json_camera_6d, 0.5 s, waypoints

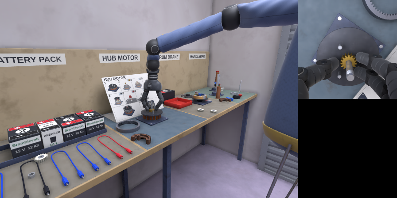R 21 51 1007, -1 96 26, -95 -9 31, 29, tips 0 -27 176, 15 25 178, -15 24 177. Base. Camera 386, -2 -97 -25
{"arm": {"position": [0.021, 0.051, 1.007], "rotation": [-0.322, 0.247, -0.914, -0.947, -0.095, 0.308], "gripper": 0.029, "thumb": [0.000, -0.027, 0.176], "index": [0.015, 0.025, 0.178], "middle": [-0.015, 0.024, 0.177]}, "base": [0.000, 0.000, 0.000]}

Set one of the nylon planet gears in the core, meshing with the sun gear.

{"arm": {"position": [0.047, -0.032, 0.996], "rotation": [-0.247, 0.324, -0.914, -0.962, -0.196, 0.190], "gripper": 0.050, "thumb": [0.000, -0.037, 0.176], "index": [0.015, 0.036, 0.178], "middle": [-0.015, 0.036, 0.178]}, "base": [0.000, 0.000, -0.001]}
